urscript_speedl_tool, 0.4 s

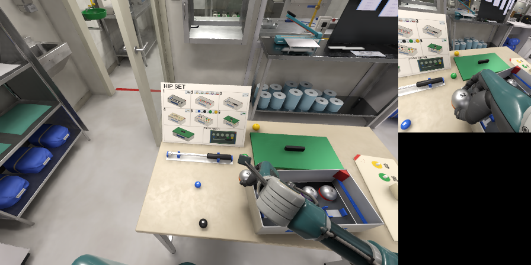R 164 517 269, -32 90 30, 70 0 72, 29, tips 15 16 124, 15 76 125, 6 44 63, -10 42 56, -22 42 51. Base. Camera 692, 0 74 67, 100 0 0

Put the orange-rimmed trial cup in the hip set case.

speedl(in_tool([-0.152, 0.174, -0.071, -0.13, 0.00, 0.30]), a=5)
rq_move(219)
set_thumb([0.000, 0.000, 0.000])
set_index([0.000, 0.000, 0.000])
set_middle([0.000, 0.000, 0.000])
set_ring([0.000, 0.000, 0.000])
set_little([0.000, 0.000, 0.000])
set_base([0.000, 0.000, 0.000])
